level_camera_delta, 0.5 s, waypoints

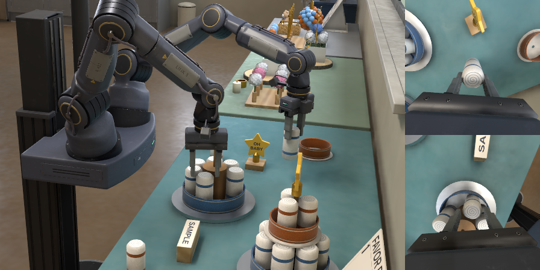R 28 658 1423, 0 100 0, -100 0 -4, 55. L 297 620 1635, 0 100 0, 73 0 69, 45. Base. Camera 781, 1 36 93, 100 -3 0

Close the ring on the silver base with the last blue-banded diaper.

R452471483500537501500 L423465376501520500495 B500500500
